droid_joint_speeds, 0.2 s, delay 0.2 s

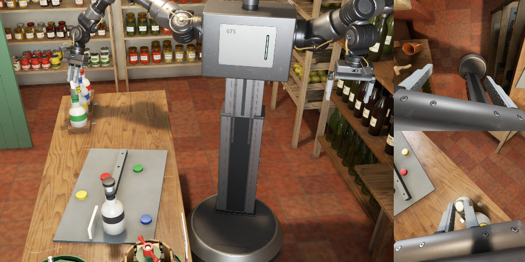R joints 50 127 -127 87 13 31 89, 22 -795 271, 48 -12 -87, -25 -97 0, 20. L joints -31 137 47 120 -72 36 156, 430 344 504, 0 0 -100, 0 -100 0, 110. Torso joints 887. Base. Camera 1719 37 1187, -82 -12 -55, -15 99 1

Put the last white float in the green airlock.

[0.08, -0.04, -0.07, -0.05, 0.00, -0.01, -0.01, 0.87, 0.00, 0.00, 0.00, 0.00, 0.00, 0.00, 0.00, 0.00, 0.000, 0.000, 0.000, 0.00]
